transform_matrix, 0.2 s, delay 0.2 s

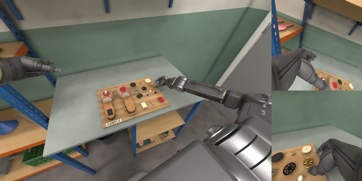R 538 -428 47, 48 51 -72, 73 -68 0, 29, tips 12 11 105, 13 68 105, 5 36 63, -8 34 55, -18 33 50. L 515 53 359, 19 -82 -55, -92 -34 18, 81, tips 13 10 103, 18 -89 104, 3 -89 105, -11 -90 102, -24 -88 86. Camera 123 -39 562, 60 -33 -73, -48 -88 0
right matrix: 0.487 0.732 0.477 0.538 0.524 -0.682 0.511 -0.428 0.699 0.001 -0.715 0.047; gripper: 0.029; thumb: 0.012 0.011 0.105; index: 0.013 0.068 0.105; middle: 0.005 0.036 0.063; ring: -0.008 0.034 0.055; little: -0.018 0.033 0.050
left matrix: 0.329 -0.924 0.195 0.515 -0.470 -0.339 -0.815 0.053 0.819 0.176 -0.546 0.359; gripper: 0.081; thumb: 0.013 0.010 0.103; index: 0.018 -0.089 0.104; middle: 0.003 -0.089 0.105; ring: -0.011 -0.090 0.102; little: -0.024 -0.088 0.086

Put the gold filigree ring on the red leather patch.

right matrix: 0.488 0.731 0.477 0.553 0.524 -0.682 0.511 -0.411 0.698 0.001 -0.716 0.031; thumb: 0.013 0.010 0.105
left matrix: 0.329 -0.924 0.196 0.515 -0.469 -0.339 -0.816 0.053 0.820 0.176 -0.545 0.359
